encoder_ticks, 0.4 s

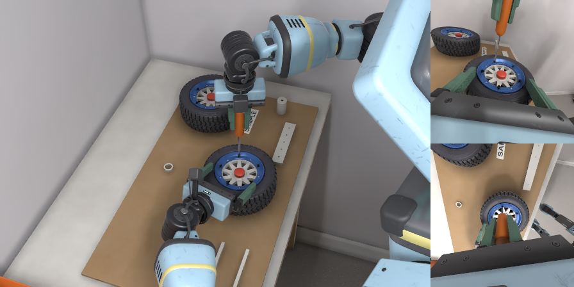R joints 108 13 -89 64 -88 92 -79, 572 -69 193, 0 1 -100, -76 -65 -1, 22. L joints 66 31 -66 78 -50 43 -79, 537 16 98, 10 -96 -27, -99 -11 0, 110. Torso joints 487. Base. Camera 43 627 1078, 45 -51 -74, -78 -63 -4
3273,2191,1032,2782,1051,3093,1153,22,2801,2397,1302,2938,1474,2538,1145,110,487,0,0,2048

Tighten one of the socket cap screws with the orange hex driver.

3274,2193,1026,2791,1048,3088,1739,0,2805,2396,1296,2934,1469,2541,1151,110,487,0,0,2048
